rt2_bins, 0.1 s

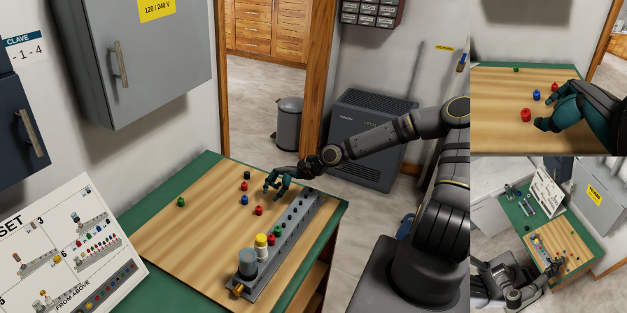R 488 -90 885, 22 62 -75, 93 -36 -3, 19, tips 13 17 104, 13 61 105, 6 37 62. Base. Camera 113 639 1579, 47 -68 -57, -83 -55 -2

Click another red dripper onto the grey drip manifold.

0 129 129 127 128 128 128 195 128 128 128 128 128 128 128 128 128 128 128 128
